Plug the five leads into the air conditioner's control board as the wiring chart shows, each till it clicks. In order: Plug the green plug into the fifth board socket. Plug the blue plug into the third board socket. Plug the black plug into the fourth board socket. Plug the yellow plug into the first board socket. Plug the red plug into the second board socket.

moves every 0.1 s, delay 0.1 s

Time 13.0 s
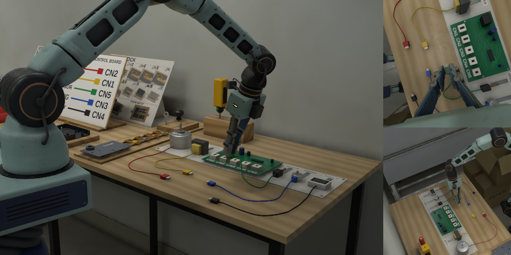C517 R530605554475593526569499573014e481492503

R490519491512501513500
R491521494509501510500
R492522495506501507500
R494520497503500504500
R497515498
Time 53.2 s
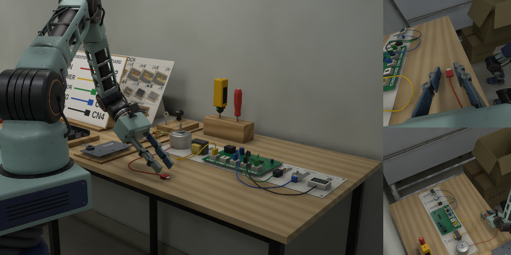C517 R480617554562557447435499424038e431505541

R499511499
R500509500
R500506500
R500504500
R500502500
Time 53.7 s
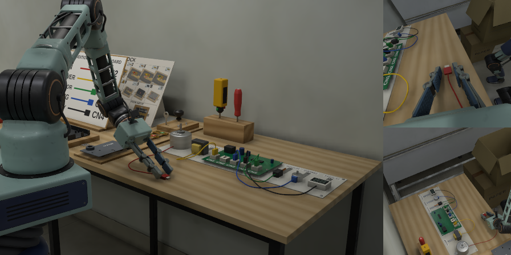C517 R480621554561557445434499425033e431508543

hold
R500500500500501500467
hold
hold
hold
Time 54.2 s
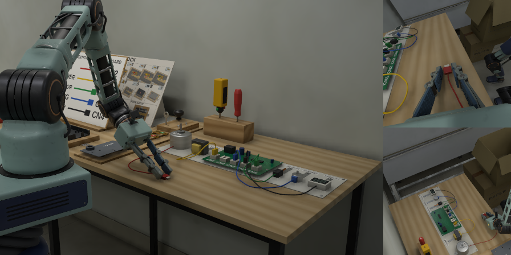C517 R480622554561557445433499426027e431509544

hold
hold
hold
hold
R502489501503499504500
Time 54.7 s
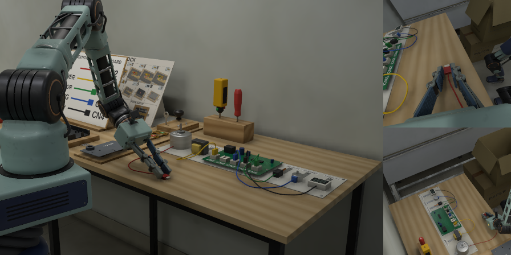C517 R480622554561557445433499426021e431509544

R505478502507499508500
R510473503511500512500
R515474506513501515500
R521476510515500518500
R526478512515500519500
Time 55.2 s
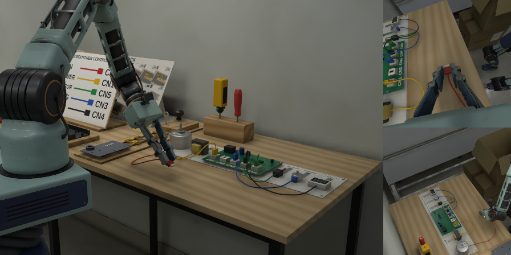C517 R485610557547577457434499425021e439492532

R530481515516500519500
R533484518517500519500
R534488519517500518500
R536491519517500518500
R537495519516499519500
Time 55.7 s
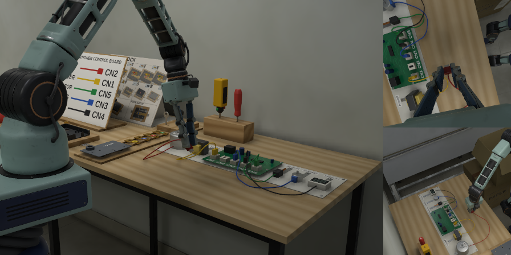C517 R502601566515598484435498424021e459482513

R537499519517499519500
R536503518517500519500
R534506517517500519500
R531511516517500519500
R528514513517500518500
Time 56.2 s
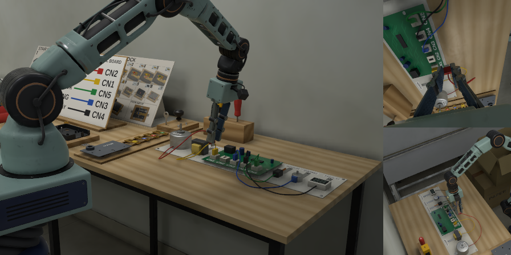C517 R522601577479597515436498423021e485496502

R523515510516500517500
R518517507514500515500
R511519506509500510500
R506520504504500505500
R502513502501500502500
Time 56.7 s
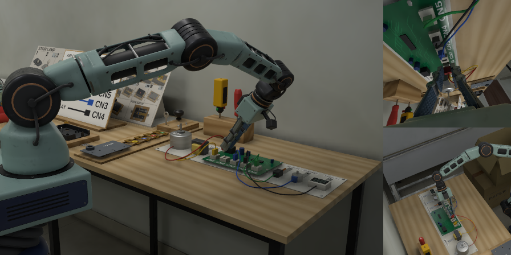C517 R532610581455582536437499422021e502525498

R500504501
hold
R500500500
R500501500
R500503500
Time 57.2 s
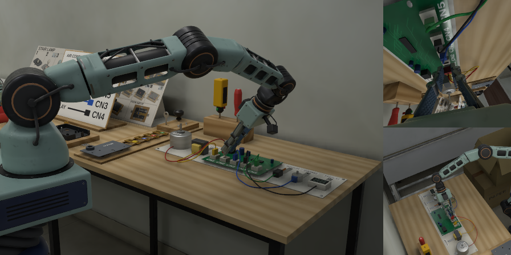C517 R533612582454581536437499422021e503529499

R500505500
R500506500
R500507500
R500508499
R499510499
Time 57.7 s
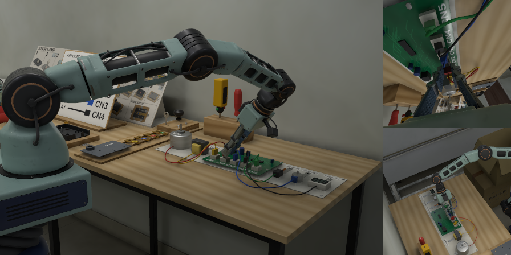C517 R533614582454581537437499422021e503530500

R499510499
hold
R499508499499500499500
hold
hold
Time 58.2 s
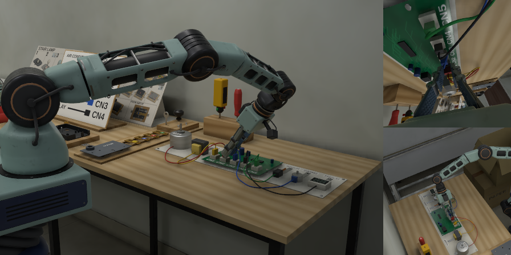C517 R533615581454581538436500423021e504531499

R499510499
R499513499
R499514499
R499511498
hold
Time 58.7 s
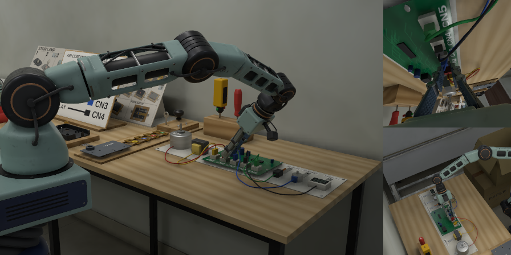C517 R533616581454580538436500423021e504531499

hold
R499507499
R499504500
R500501500
R500499500
R500498500
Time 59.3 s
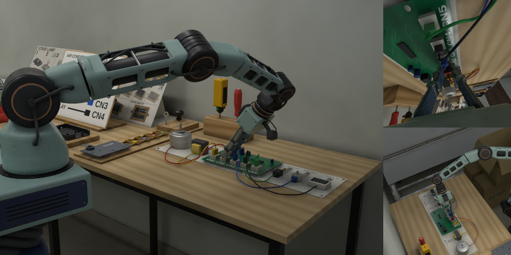C517 R533616582454581537437500423021e504531499

hold
hold
R500499500500500501513
hold
R500499500500500500500
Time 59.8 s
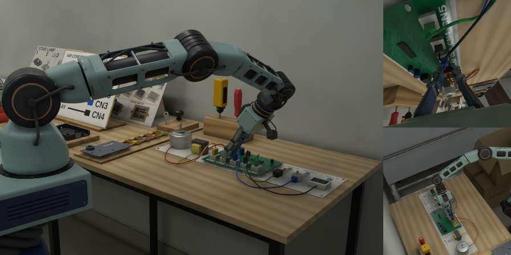C517 R533615582454581537437499423023e503531499

R500500500
hold
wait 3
R503488497
R505475493
R506465490
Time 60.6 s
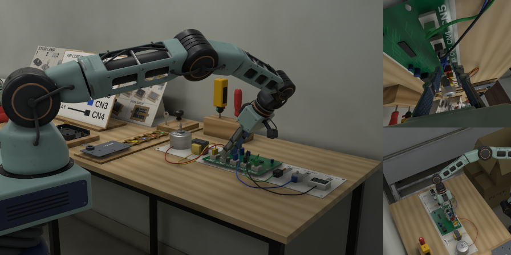C517 R533613581454581536437499423034e503530499

R505461488
R502460485
R500461482
R497462480
R495465479
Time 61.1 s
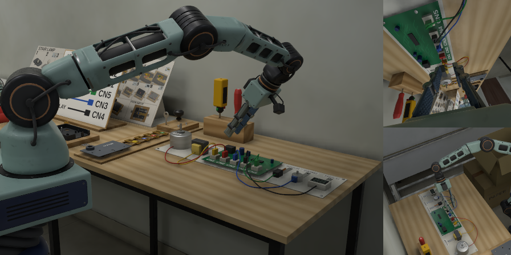C517 R535593574455581537436500423034e502516492

R495472481
R495481486
R497491493
R499498498
hold
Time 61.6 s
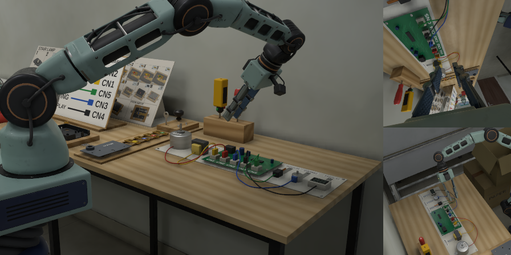C517 R533579565455581537436500423034e499504484

hold
hold
hold
hold
hold
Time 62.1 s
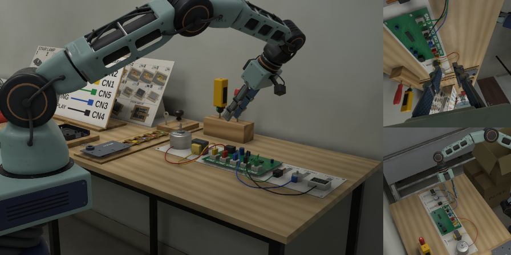C517 R533580565454581536437499423034e499505485

hold
hold
hold
hold
hold
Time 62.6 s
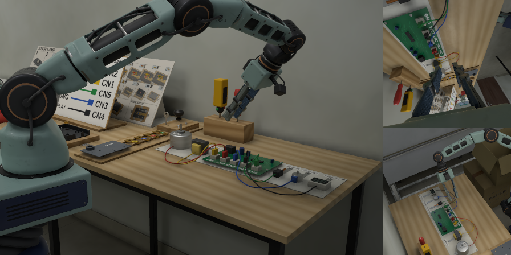C517 R533580565454581536437499423034e499505485

done
